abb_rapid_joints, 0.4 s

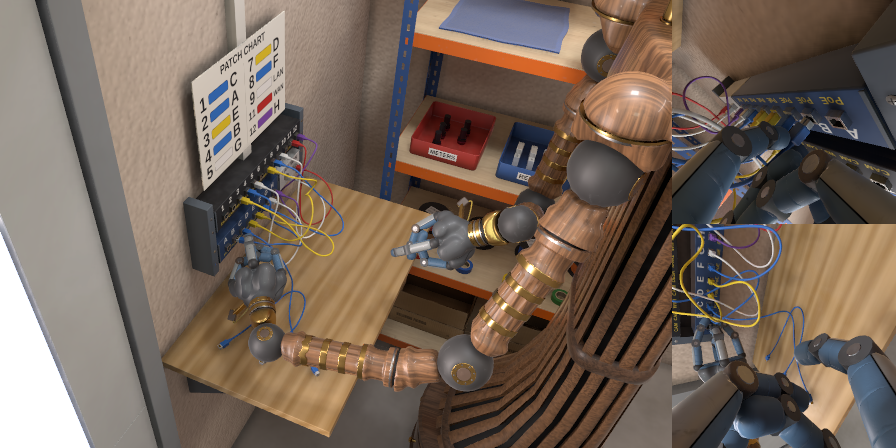R joints 1 6 -79 125 -50 -104 -90, 421 157 243, 82 1 -58, -48 55 -68, 0, tips 0 17 154, 27 0 179, 0 -25 110, -27 0 179. L joints 63 29 -64 71 -54 63 0, 777 248 214, 53 -84 11, 84 51 -15, 0, tips 0 -33 116, 10 4 179, 0 8 148, -12 4 180. Torso joints 483. Base. Camera 266 1226 1254, 22 -72 -66, -94 -34 5
T_ROB_R: MoveAbsJ [0.8,5.8,-79.0,125.3,-49.6,-104.0,-90.4], vmax, fine, tool0;
T_ROB_R: g_MoveTo 0.0;
T_ROB_R: Set_thumb [0.0,17.1,153.7];
T_ROB_R: Set_index [27.0,-0.2,179.2];
T_ROB_R: Set_middle [0.1,-24.5,110.2];
T_ROB_R: Set_ring [-27.3,0.1,179.1];
T_ROB_L: MoveAbsJ [63.1,29.2,-64.3,70.9,-54.2,63.1,-0.4], vmax, fine, tool0;
T_ROB_L: g_MoveTo 0.0;
T_ROB_L: Set_thumb [0.0,-32.9,115.9];
T_ROB_L: Set_index [10.3,4.4,178.7];
T_ROB_L: Set_middle [0.1,8.2,148.2];
T_ROB_L: Set_ring [-11.7,3.9,179.7];
Set_torso [482.9];
Set_base [0.0,0.0,0.0];

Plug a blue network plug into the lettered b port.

T_ROB_R: Set_thumb [0.0,21.7,148.2];
T_ROB_R: Set_index [27.1,-0.2,179.2];
T_ROB_R: Set_middle [0.1,-25.6,112.9];
T_ROB_R: Set_ring [-28.1,0.1,179.3];
T_ROB_L: MoveAbsJ [62.8,29.4,-64.1,70.4,-53.9,63.4,-0.6], vmax, fine, tool0;
T_ROB_L: Set_thumb [0.0,-34.0,119.5];
T_ROB_L: Set_index [-5.0,2.9,169.7];
T_ROB_L: Set_middle [-0.2,16.7,139.8];
T_ROB_L: Set_ring [4.3,4.3,170.1];
Set_base [0.1,0.0,0.0];
